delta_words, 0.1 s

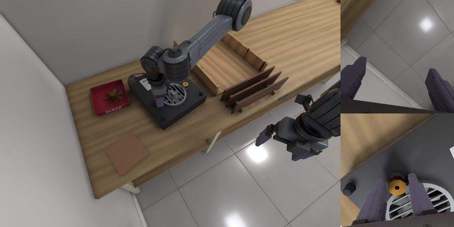R -54 550 402, 0 100 0, -25 0 97, 36. L 316 466 160, 0 100 0, 90 0 -43, 94. Base. Camera 628, -1 85 52, 100 1 0

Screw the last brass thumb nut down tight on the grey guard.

R left 1 up 3 ccw 1 L right 0 B500500500
